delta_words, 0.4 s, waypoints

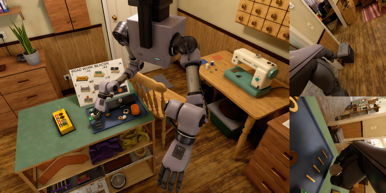R -394 977 949, -62 76 -19, 32 2 -95, 26, tips 14 26 124, 22 66 126, 5 67 125, -12 42 56, -28 40 51. L 59 655 354, 0 100 0, 57 0 82, 96, tips 15 12 123, 26 -105 124, 5 -106 125, -16 -106 122, -40 -102 103. Base. Camera 1050, -3 65 76, 100 5 0

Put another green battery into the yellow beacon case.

R left 37 up 27 near 56 cw 13 tipright 23 close 15t503522494i499486496m500492497r500499501l500500500 L right 0 tipaway 0 B500500500
